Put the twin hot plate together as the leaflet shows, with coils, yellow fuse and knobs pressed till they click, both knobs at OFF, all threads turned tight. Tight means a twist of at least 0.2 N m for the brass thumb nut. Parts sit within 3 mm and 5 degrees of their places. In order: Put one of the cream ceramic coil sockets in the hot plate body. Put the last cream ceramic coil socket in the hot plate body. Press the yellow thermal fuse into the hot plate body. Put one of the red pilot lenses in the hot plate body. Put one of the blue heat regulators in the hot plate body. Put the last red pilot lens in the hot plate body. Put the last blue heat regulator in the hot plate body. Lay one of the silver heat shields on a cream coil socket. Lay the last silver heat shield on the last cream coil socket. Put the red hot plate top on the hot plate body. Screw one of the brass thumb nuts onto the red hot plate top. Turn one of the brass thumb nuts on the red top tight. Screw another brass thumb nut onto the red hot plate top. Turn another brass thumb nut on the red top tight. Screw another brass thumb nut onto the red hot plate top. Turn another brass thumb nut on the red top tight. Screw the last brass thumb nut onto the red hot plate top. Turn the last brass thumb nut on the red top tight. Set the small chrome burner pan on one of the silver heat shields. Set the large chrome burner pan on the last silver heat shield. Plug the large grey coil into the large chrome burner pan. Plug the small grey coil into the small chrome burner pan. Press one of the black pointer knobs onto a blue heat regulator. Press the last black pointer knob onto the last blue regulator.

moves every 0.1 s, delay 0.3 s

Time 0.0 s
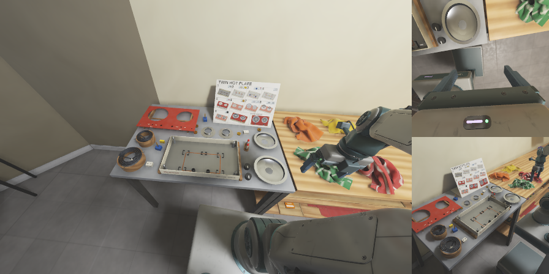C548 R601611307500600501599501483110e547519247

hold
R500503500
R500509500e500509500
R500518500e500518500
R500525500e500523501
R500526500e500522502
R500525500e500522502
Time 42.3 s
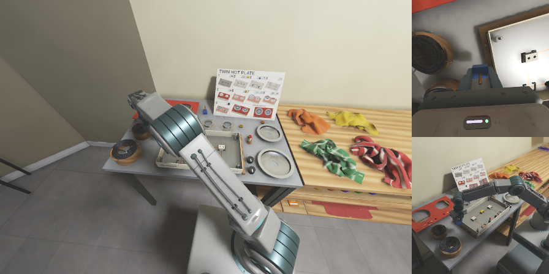C548 R437634377502599511597501476035e487548302

R549505476e525475480
R549505477500498500500
R549505477500497500500
R549505477500497499500
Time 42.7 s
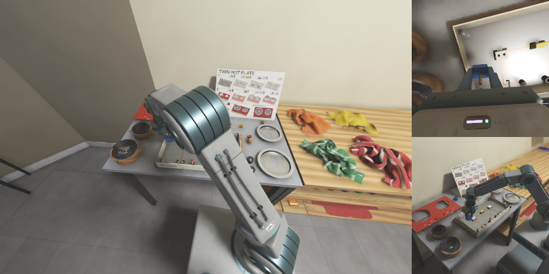C548 R457635367502599511598501480035e498536294

R549506477500497499500
R549506477
R550505477499497500500
R549505477499497500500
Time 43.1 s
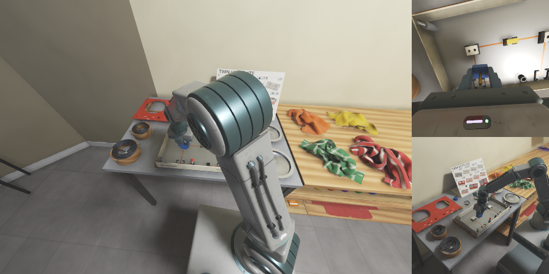C548 R477637358501599511599501484035e510528287

R549506477500497499500
R549507477500498499500
R548507478500498500500
R542509481500498500500
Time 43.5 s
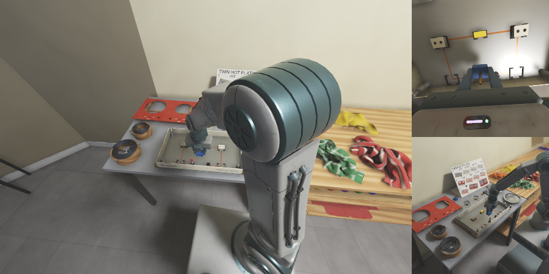C548 R497640348500599511599501487035e522523281

R533510484500498499500
R519509491
R507506497
hold
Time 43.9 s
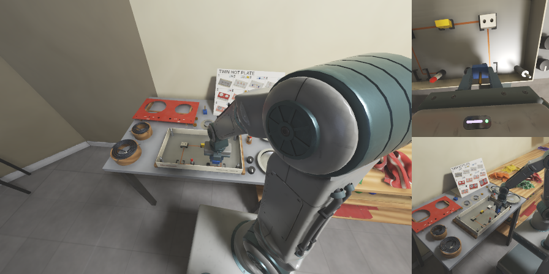C548 R515644340500599512600501491035e530520277

hold
hold
hold
R500502501
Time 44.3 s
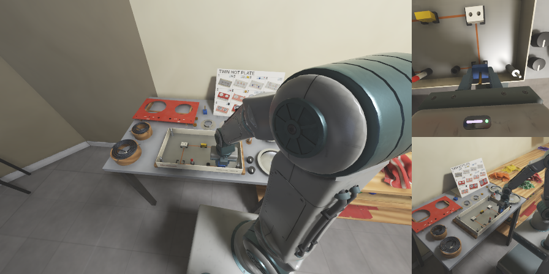C548 R519646338501599511600500491035e530520277

R500505501
R500508500
R500509500
R500506500
R500503500500500501500
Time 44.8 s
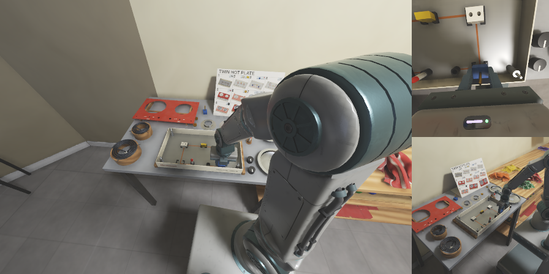C548 R518647338501599511600500491035e529521279

hold
hold
R500501500
R500503500500500500510
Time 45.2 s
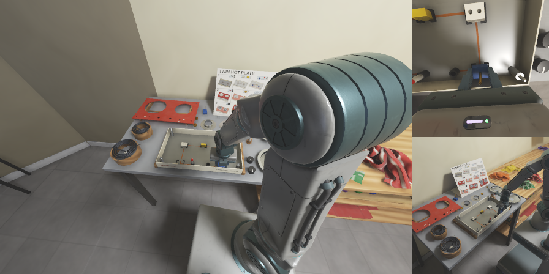C548 R518649338500599511600501491035e528521280

hold
hold
hold
hold
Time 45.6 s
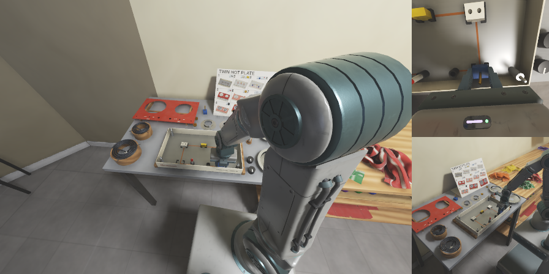C548 R518650338500599511600501491045e528522281

hold
R500487500
R500472500
R502458502
R506454507
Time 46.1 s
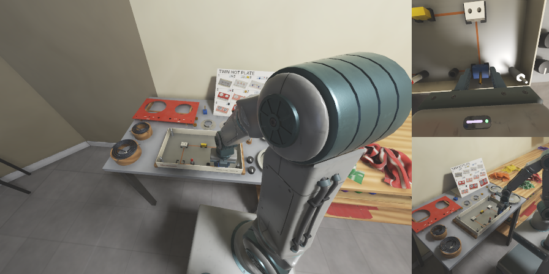C548 R518649338500599511600501491045e529521279

R517462517499500500500
R528476526497500500500
R536493534
R538504537497500500483
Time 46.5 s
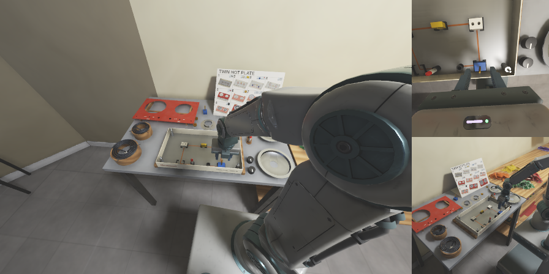C548 R521632341500599511600501492045e538518269

R539509536497500500500e481510541
R538510536497500500500e484512543
R537510537498500500500
R539511536497500500500
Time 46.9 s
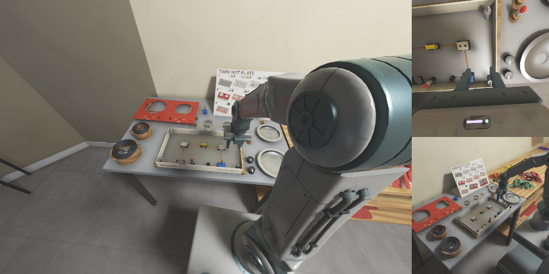C548 R537631355500600506600501491028e533521281

R539511537497500500500
R537510535498500500500
R533509531498500500500
R527507525
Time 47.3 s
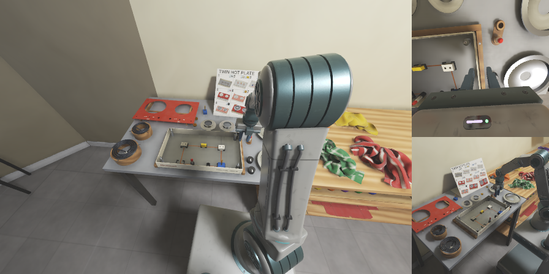C548 R552635370500600502600501492028e530528300

R516504515
hold
hold
hold
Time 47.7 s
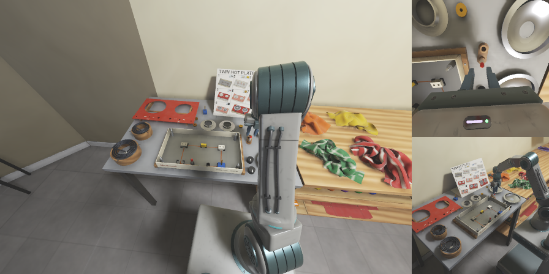C548 R563638380500600500600500492028e533535312

R500509500
R500517499
R499522499
R500520500
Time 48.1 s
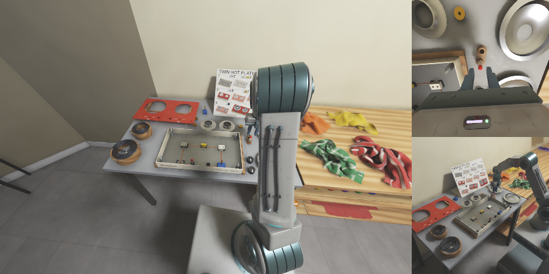C548 R564639381500600500600500492028e533535312

R500514500
R500507500
hold
hold
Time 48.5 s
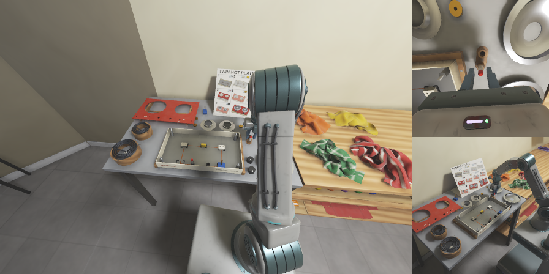C548 R563647380500600500600500492028e534538316

R500500500500500500480
hold
hold
hold
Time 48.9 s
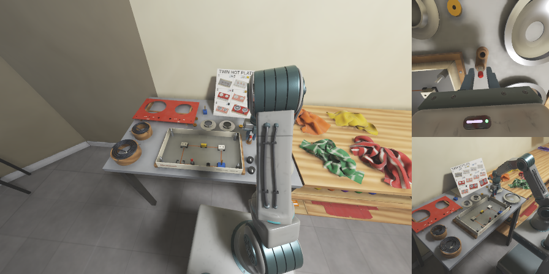C548 R563647380500600500600500492023e534538316

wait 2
R500486500
R497472498
R486463490
R473466482
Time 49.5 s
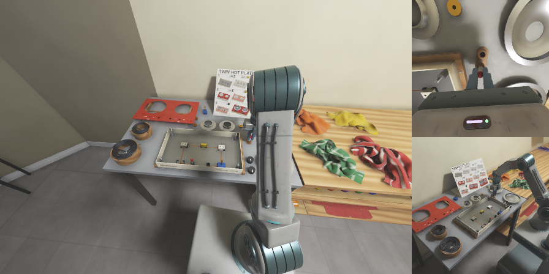C548 R563646380500600500600500492011e534537315

R462475475
R456485470
R454494468
R453498468
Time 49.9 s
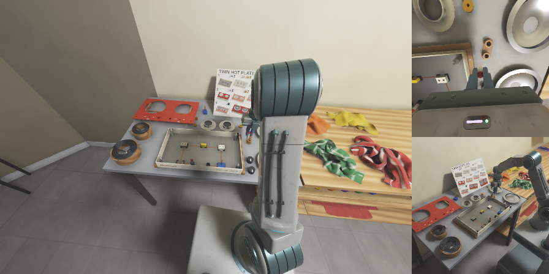C548 R554633374500600501600500491011e531529303

R453501469
R453503468
R453504468
R454504468
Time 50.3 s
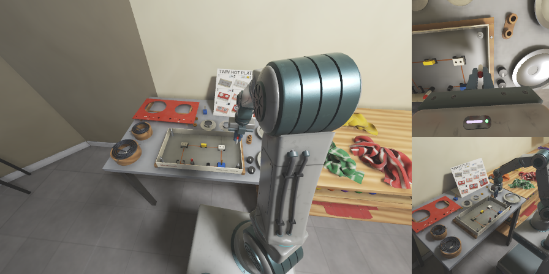C548 R534631361500600501600500491011e529524289

R454505468
R455507469
R461510473
R469513479
